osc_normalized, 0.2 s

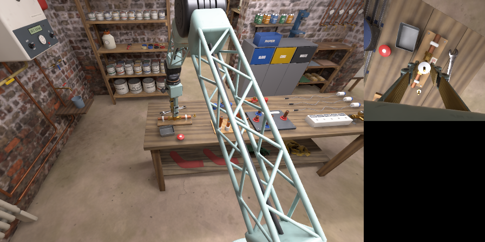R 929 180 101, 0 0 -100, 95 32 0, 41. Camera 62 203 815, 73 -7 -68, -9 -100 0

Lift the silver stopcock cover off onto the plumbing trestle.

[0.000, 0.000, 0.000, 0.000, 0.000, 0.000, 0.99]
